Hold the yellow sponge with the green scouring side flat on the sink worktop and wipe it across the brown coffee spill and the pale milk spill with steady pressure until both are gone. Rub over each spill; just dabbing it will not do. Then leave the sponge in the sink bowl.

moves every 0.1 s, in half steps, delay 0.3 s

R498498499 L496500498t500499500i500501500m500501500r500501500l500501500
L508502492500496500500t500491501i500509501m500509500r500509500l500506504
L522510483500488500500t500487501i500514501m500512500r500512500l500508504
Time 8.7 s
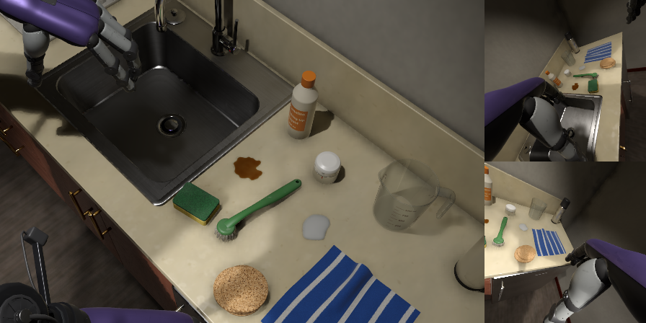C558 R477723288500600500600500501168t526482716i537682718m507683719r478684713l451681680e444660167 L422714428500600500400500499168t526519716i537318718m507317719r478316713l451319680e305719469

L540522471500480500500t500485501i500513500m500512500r500512500
L554532459501474498500t500487500i500511500m500512500r500512500
L564538451501470498500t500487500i500512500m500512500r500512500
L567538448501468498500t500487500i500512500m500512500r500512500l500501501
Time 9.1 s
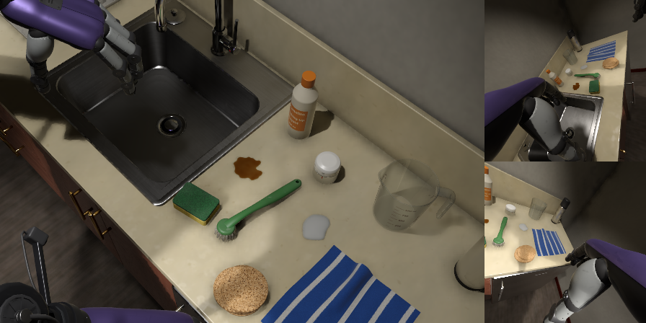C558 R477723288500600500600500501168t526482716i537682718m507683719r478684713l451681680e444660167 L426716426499600500400499492152t526507717i537330720m507327719r478327713l451326684e306718469

L569540448502468496500t500487500i500512500m500512500r500512500
L570540447502468494500t500490500i500505500m500512500r500512500l501504502
L570540447502468494500t500497500i500505500m500505500r500505500l501508504
L569538448500468496500t500498500i500504500m500505500r500504500l501509504
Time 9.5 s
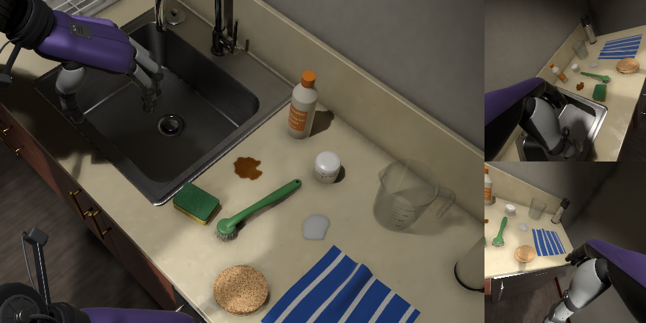C558 R477723288500600500600500501168t526482716i537682718m507683719r478684713l451681680e444660167 L440724416498600500405498468120t527490718i537346719m507343719r478342713l451328685e316706471

L569540448500468496500t500498500i500503500m500501500l500513504e627414476
L571540449500468496500t500488500i500506500m500503500l500513503e635422467
R496498500 L570542447502468496500t500497500i500502500m500501500r500501500e644430455
L570540447502468496500t500503500i500499500
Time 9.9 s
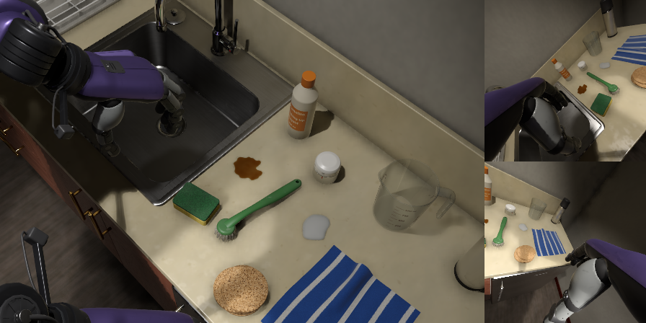C558 R477723288500600500600500501168t526482716i537682718m507683719r478684713l451681680e444660167 L456733405498600500417498445105t527483718i537353719m507352719r478351713l452337689e336688471

L567538448502470496500
L563534452502472496500e624430430
L550528462500478496500t500501500e598428430
L535516473500484494500e569440442
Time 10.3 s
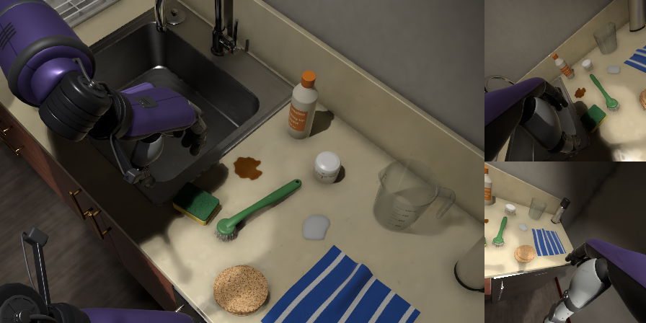C558 R477723288500600500600500501168t526482716i537682718m507683719r478684713l451681680e444660167 L471743394498600500433498425101t526481718i537354719m507353719r478352713l452349691e363673463

L516506487e542464461
L503498497500498496500e524484479
L498496499e517500490
hold
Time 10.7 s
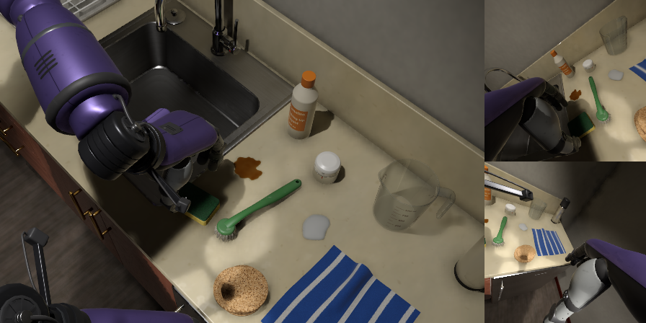C558 R477723288500600500600500501168t526482716i537682718m507683719r478684713l451681680e444660167 L481749387498600500447499415103t527482718i537354719m507353719r478352713l452349691e382658450

Lt500499500i500501500m500501500r500501500l500501500
L497508501t500495500i500505500m500505500r500505500l500505500e521496485
L497524501e524486479
L497542501t500495500i500505500m500505500r500505500l500504500e528490479
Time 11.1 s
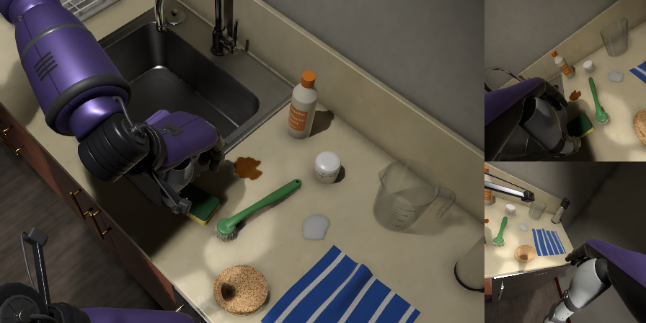C558 R477723288500600500600500501168t526482716i537682718m507683719r478684713l451681680e444660167 L482749386500600500447500415103t527482718i537354719m507353719r478352713l452349691e382657449

L498550499t500496500i500504500m500505500r500505500l500504500e534506481
L496556498t500498500i500502500m500501500e537514483
L496556500t500489499i500506499m500503499r500502500e536498476
L497546501t500497500i500502500m500501500e532488474
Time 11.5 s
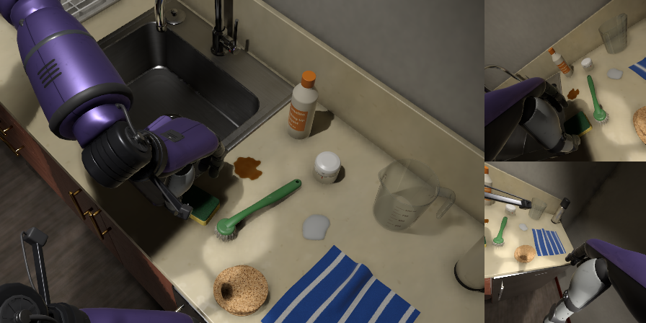C558 R477723288500600500600500501168t526482716i537682718m507683719r478684713l451681680e444660167 L482755387500600500447500415092t527477718i537359719m507359719r478358713l452355691e382655448

L496532500t500490500i500506500m500504500
L497516501t499505500i500498500m500500501
Li500498500m500499500
L498500499
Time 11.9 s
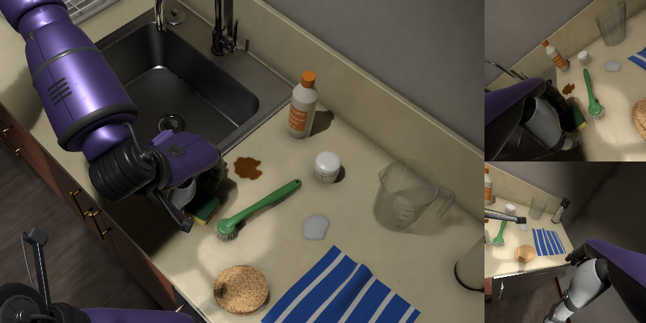C558 R477723288500600500600500501168t526482716i537682718m507683719r478684713l451681680e444660167 L482767387500600500447499415081t527470717i536364719m507362719r478361713l452357691e386655446

Lt500494500i500505500m500506499r500505500l500505500
Lt500488500i500512500m500512500r500512500l500512500
Lt500488500i500512500m500512500r500512500l500512500
Lt500490500i500511500m500511500r500512500l500512500
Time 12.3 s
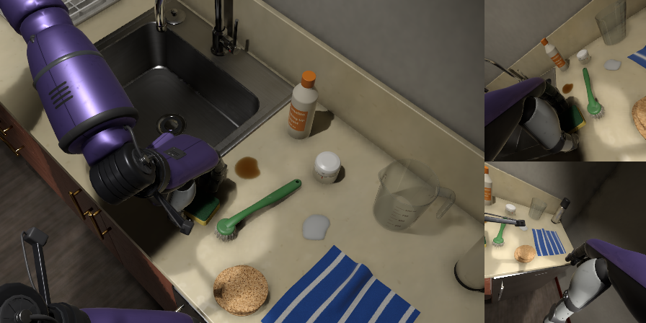C558 R477723288500600500600500501168t526482716i537682718m507683719r478684713l451681680e444660167 L482769387500600500447500415086t526474717i537363719m507362719r478361713l452358691e386655446

Lt500492500i500510500m500510500r500510500l500510500
Lt500492500i500505500m500505500r500505500l500505500
Lt500497500i500505500m500505500r500504500l500503500
Lt501495499i500504499m500502499r500505500l500505500
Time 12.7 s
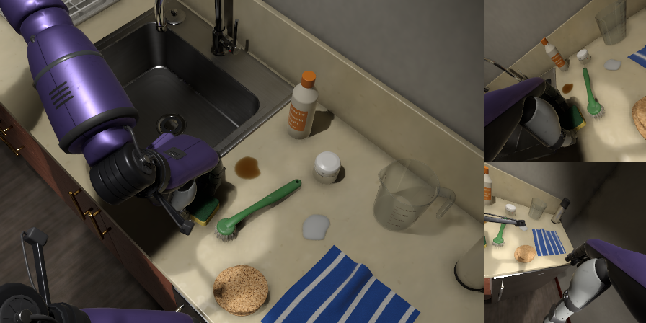C558 R477723288500600500600500501168t526482716i537682718m507683719r478684713l451681680e444660167 L482769387500600500447500415058t526461718i537377719m507377719r478376713l452373691e386655446

Lt501484497i500510498m500506499r500506500l500506500
Lt502473494i500515497m500508498r500505500
Lt502474494i500515497m500508498l500502500
Lm500508498r500504500l500503500
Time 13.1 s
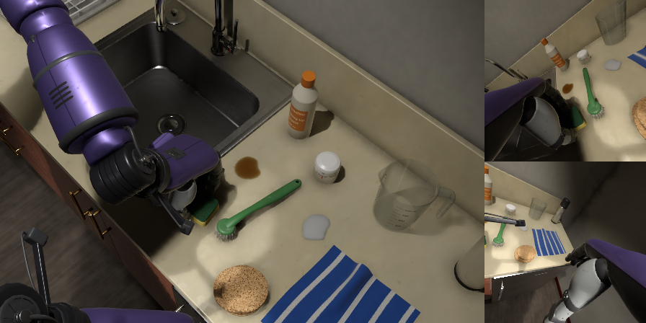C558 R477723288500600500600500501168t526482716i537682718m507683719r478684713l451681680e444660167 L482769387500600500447500415051t526458718i537381719m507381719r478383713l451380691e386655446

Lt500491498i500507499m500506499r500505500l500504500
Lt500498500i500504500m500504500l500504500
Lt499500501i500503500r500504500l501503500
Lt500500501l501503500
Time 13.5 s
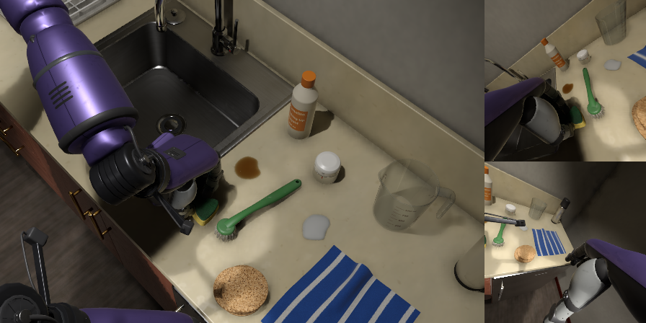C558 R477723288500600500600500501168t526482716i537682718m507683719r478684713l451681680e444660167 L482769387500600500447500415028t528443715i537390718m507387718r478388713l451385691e386655446

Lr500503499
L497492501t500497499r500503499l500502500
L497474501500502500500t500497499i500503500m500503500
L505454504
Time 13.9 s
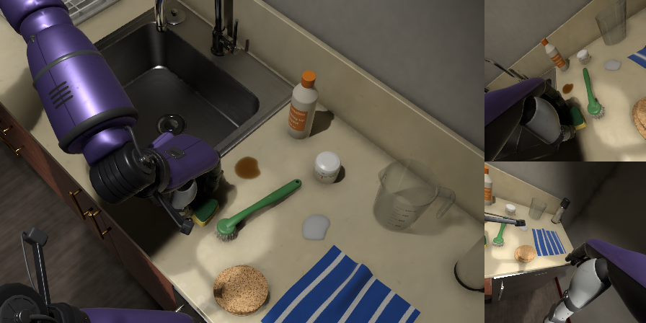C558 R477723288500600500600500501168t526482716i537682718m507683719r478684713l451681680e444660167 L482768387500600500447500415036t527450718i537388719m507387719r478391713l452389691e386655446

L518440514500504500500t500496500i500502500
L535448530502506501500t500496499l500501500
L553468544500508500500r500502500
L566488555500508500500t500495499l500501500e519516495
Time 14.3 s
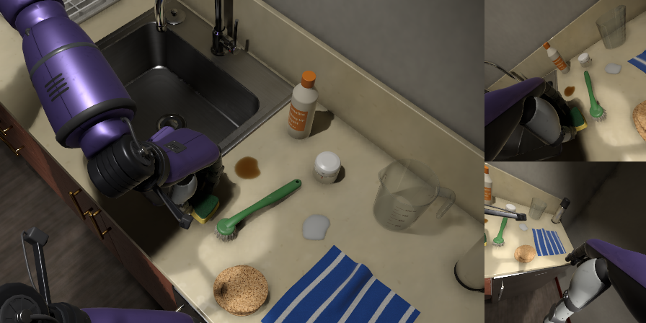C558 R477723288500600500600500501168t526482716i537682718m507683719r478684713l451681680e444660167 L483762387500600500446500416039t527453718i537388720m507388720r478393713l452390691e384653447

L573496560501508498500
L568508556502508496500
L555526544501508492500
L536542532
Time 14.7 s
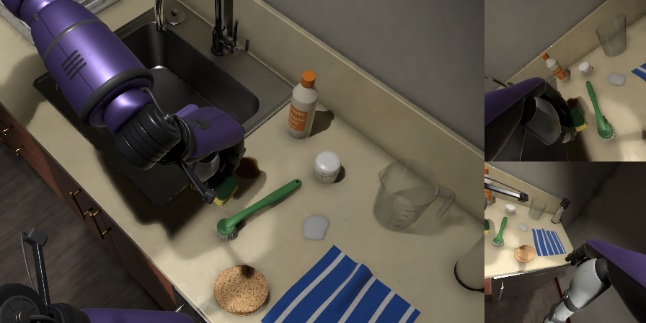C558 R477723288500600500600500501168t526482716i537682718m507683719r478684713l451681680e444660167 L496756397497600500441498420041t527455718i537388720m507388720r478394713l452391691e382653447

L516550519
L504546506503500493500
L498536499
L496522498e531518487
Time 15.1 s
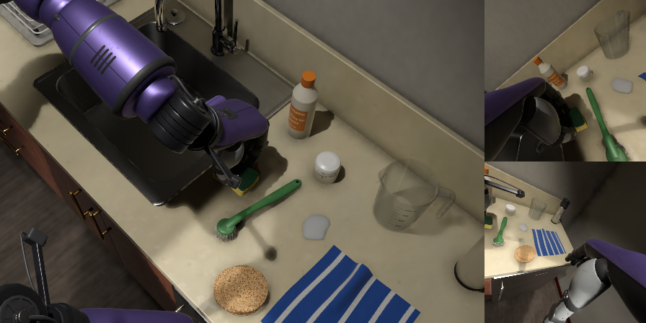C558 R477723288500600500600500501168t526482716i537682718m507683719r478684713l451681680e444660167 L507763406497600499437497423041t527455718i537388720m507388720r478394713l452392691e385656447

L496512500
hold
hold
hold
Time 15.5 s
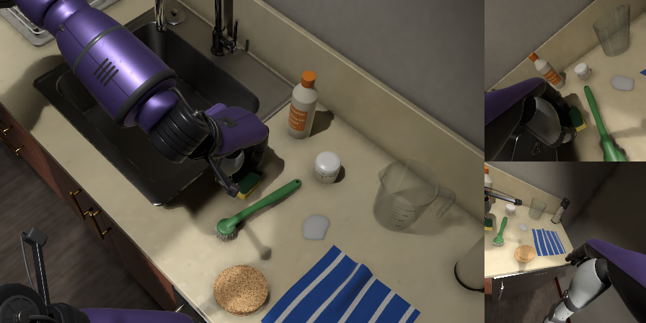C558 R477723288500600500600500501168t526482716i537682718m507683719r478684713l451681680e444660167 L507769406500600500437500423041t527455718i537388720m507388720r478394713l452392691e386659448

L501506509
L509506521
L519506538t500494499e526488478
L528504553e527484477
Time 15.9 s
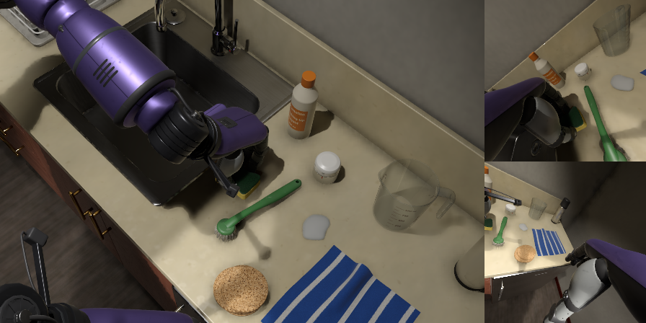C558 R477723288500600500600500501168t526482716i537682718m507683719r478684713l451681680e444660167 L507769406500600500437500423041t527455718i537388720m507388720r478394713l452392691e386660448

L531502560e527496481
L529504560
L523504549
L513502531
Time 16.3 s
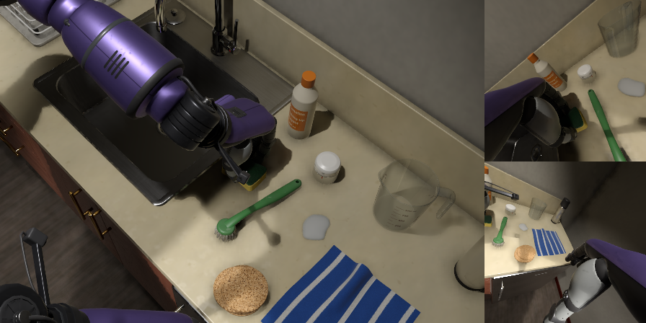C558 R477723288500600500600500501168t526482716i537682718m507683719r478684713l451681680e444660167 L513770414499600499436499423042t527457719i537389720m507389719r478395713l452392691e386657447

L499502508
L486504488
L475504466
L467506450
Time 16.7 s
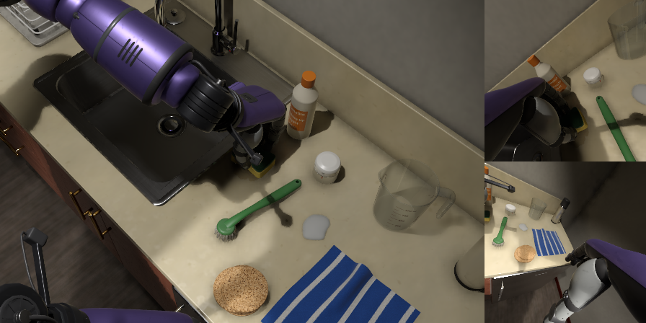C558 R477723288500600500600500501168t526482716i537682718m507683719r478684713l451681680e444660167 L517770422498600499436498423042t527457719i537389720m507389719r478395713l452392691e386658447

L462506441
L461506443
L468506457
L477506473
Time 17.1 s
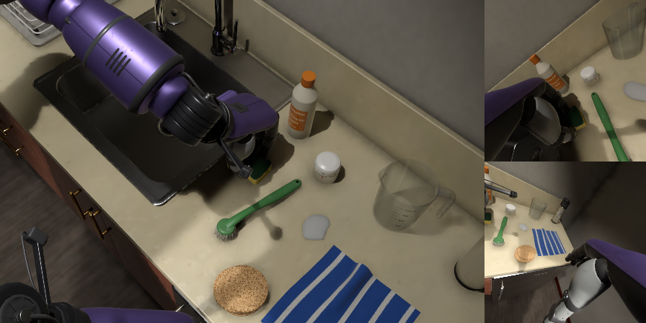C558 R477723288500600500600500501168t526482716i537682718m507683719r478684713l451681680e444660167 L513769415501600500437501423041t527455718i537387720m507388720r478394713l452392691e385657447

L492506494
L505504515e526514489
L518504535
L526504552
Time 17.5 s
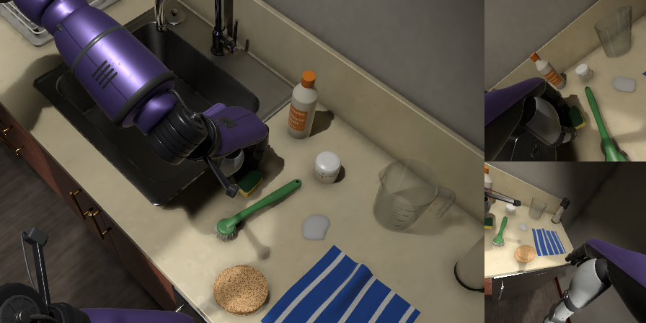C558 R477723288500600500600500501168t526482716i537682718m507683719r478684713l451681680e444660167 L508770407502600501437502423041t527455718i537387720m507388720r478394713l452392691e386655446

L530504558
L528504557
L521504548
L512500533
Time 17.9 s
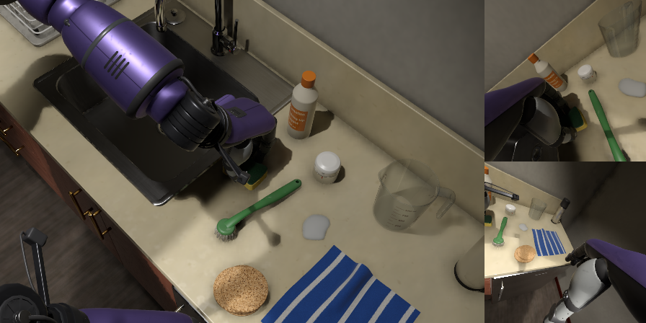C558 R477723288500600500600500501168t526482716i537682718m507683719r478684713l451681680e444660167 L513770414499600500436499423042t527456718i537388720m507389719r478394713l452392691e386656447

L506480518502502496500
L500456504502506496500
L504434491503510497500
L509424473503514497500e519480480
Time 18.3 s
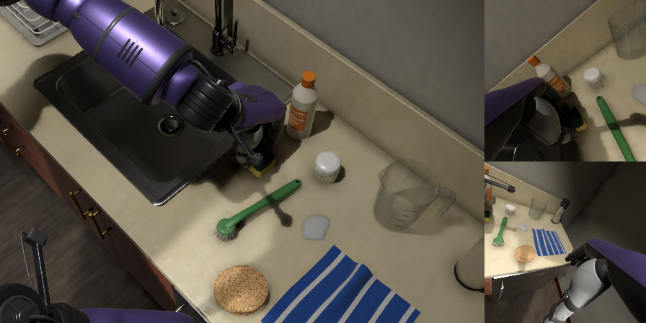C558 R477723288500600500600500501168t526482716i537682718m507683719r478684713l451681680e444660167 L517769422498600499436498423042t527456718i537388720m507389719r478394713l452392691e386658447

L518436456503524499500e529488477
L525460443502532501500
L535484432500536500500
L539494421498538499500
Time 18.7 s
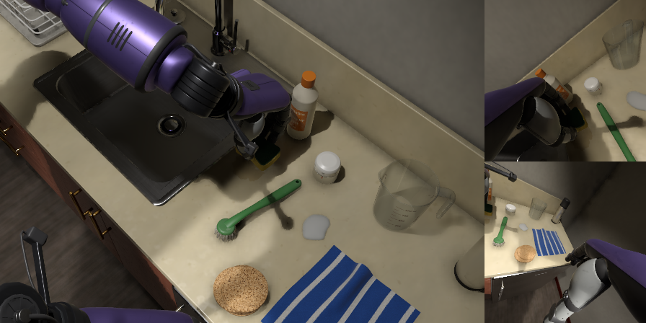C558 R477723288500600500600500501168t526482716i537682718m507683719r478684713l451681680e444660167 L520756419501600500429500430041t527456718i537388720m507389720r478394713l452392691e382654448

L540498415499538497500
L540496415499538497500
L540498415497536497500e558516465
L541498415496536494500
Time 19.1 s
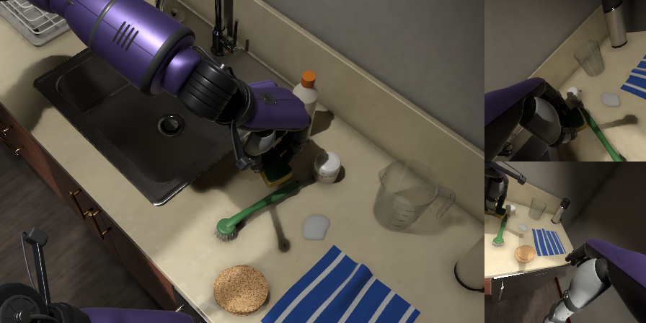C558 R477723288500600500600500501168t526482716i537682718m507683719r478684713l451681680e444660167 L527752404498600501412499452041t527456718i537388720m507389720r478394713l452392691e387652444

L538506418496538494500
L535510426496536494500
L529528436496528494500
L522546453496520494500
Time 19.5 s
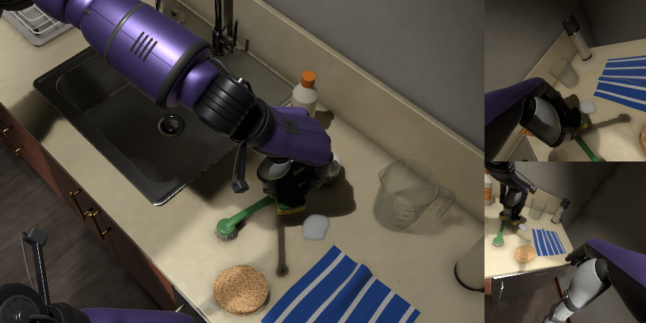C558 R477723288500600500600500501168t526482716i537682718m507683719r478684713l451681680e444660167 L537753386498600502402498479041t527456718i537388720m507389720r478394713l452392691e395652438

L512560470496510494500
L506564485
L500552494e531542489
L498538499
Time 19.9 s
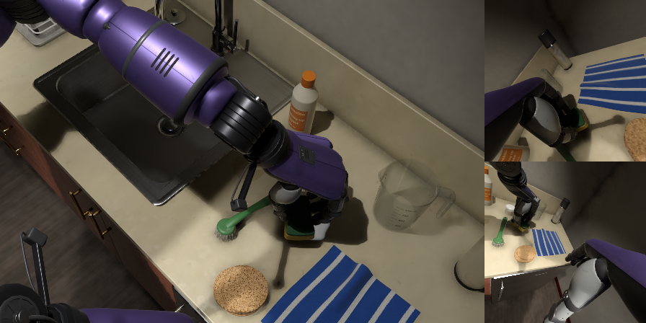C558 R477723288500600500600500501168t526482716i537682718m507683719r478684713l451681680e444660167 L543760374498600502400498499041t527456718i537388720m507389720r478394713l452392691e403655433

L505518504
L518510509
L537508515
L554506522
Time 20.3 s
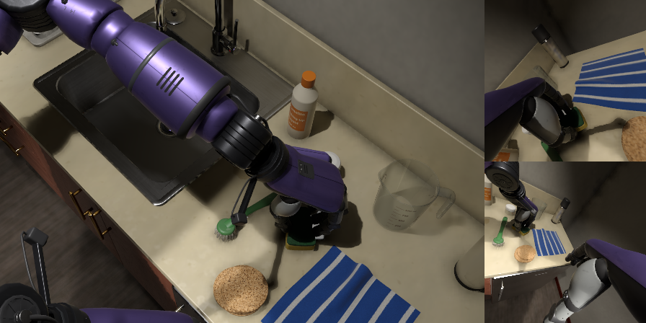C558 R477723288500600500600500501168t526482716i537682718m507683719r478684713l451681680e444660167 L544769372500600501400500499041t527456718i537388720m507389719r478394713l452392691e405660433

L561506525
L558504526
L544504520
L529504514
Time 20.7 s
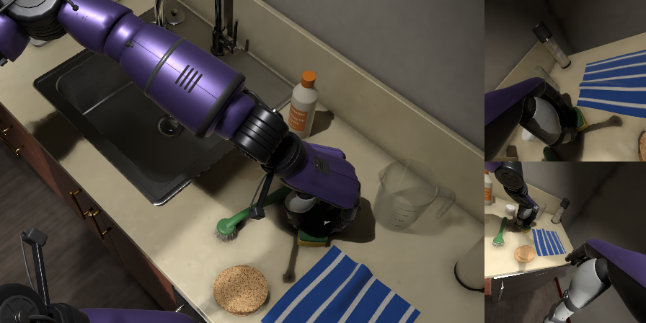C558 R477723288500600500600500501168t526482716i537682718m507683719r478684713l451681680e444660167 L553770375498600500400498499042t527457718i537388720m507389719r478395713l452392691e410662429

L503506503
L482504497
L459504490
L441506480
